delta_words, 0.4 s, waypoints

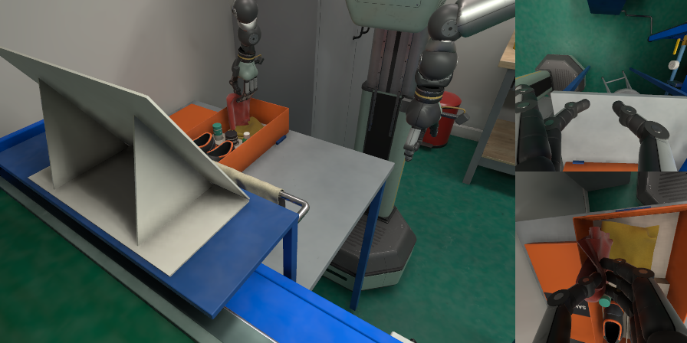R -91 554 1176, -20 97 14, 78 25 -57, 2, tips 0 -7 143, 23 7 145, 0 12 147, -23 7 146. L 375 527 744, -1 100 0, -61 0 -79, 33, tips 0 26 145, 23 -98 133, 0 -24 147, -23 -99 132. Base. Camera 711, -3 61 79, 100 5 0

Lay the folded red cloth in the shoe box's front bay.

R right 9 down 23 near 7 tipaway 0 close 2t500504498i500500500m500495498r500498498 L right 0 tipaway 0 close 1t500499500i500496496m500501500r500496496 B500500500
